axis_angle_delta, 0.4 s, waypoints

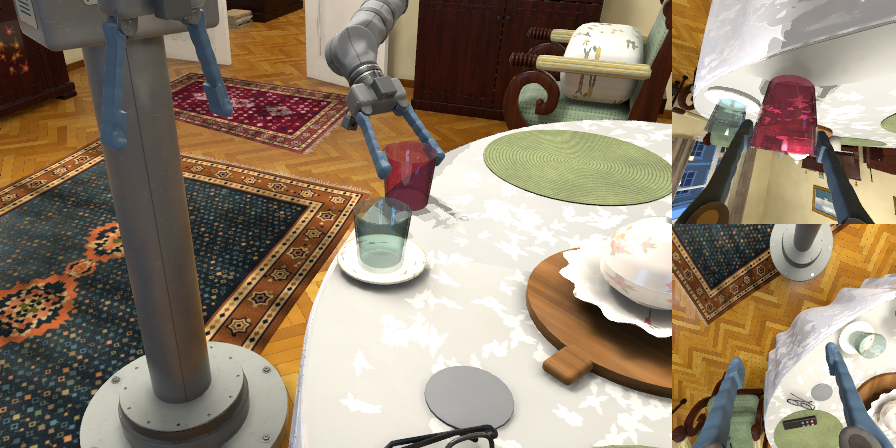R 540 -156 1040, 0 0 -100, -15 99 0, 124. L 496 278 855, 81 -14 -57, 17 99 0, 94. Camera 1151 -411 1271, -68 54 -50, 63 78 0

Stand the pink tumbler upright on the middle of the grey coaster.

right position: 0.0 0.0 0.0
left position: 8.5 -2.0 4.3; rotation: 0.12 -0.01 -0.99 0.5; gripper: 8.0
